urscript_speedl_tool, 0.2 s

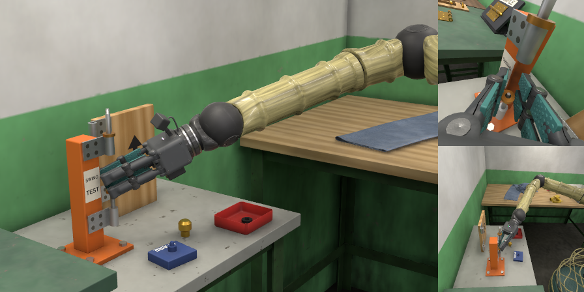R -202 416 1195, -87 38 -31, -33 0 94, 20. Camera 555, 0 28 96, 100 1 0

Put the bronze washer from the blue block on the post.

speedl(in_tool([-0.039, 0.001, 0.012, 0.00, 0.00, 0.00]), a=5)
rq_move(255)
